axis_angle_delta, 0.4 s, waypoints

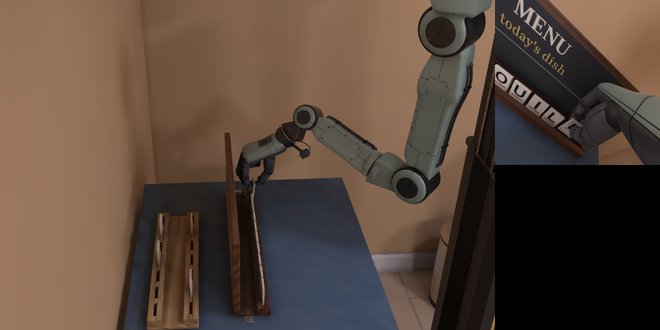R 499 -242 86, 14 -8 -99, 99 0 14, 1, tips 19 45 148, 31 64 149, 8 65 149, -14 52 68. Camera 616 1314 1060, -6 -86 -50, -100 6 0

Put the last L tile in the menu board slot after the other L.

position: 0.2 -0.1 -0.4; rotation: 0.18 -0.02 -0.98 0.8; gripper: 0.0; thumb: 0.1 0.7 -0.2; index: -0.1 -0.3 -0.1; middle: 0.0 -0.4 -0.2; ring: 0.0 0.0 0.0
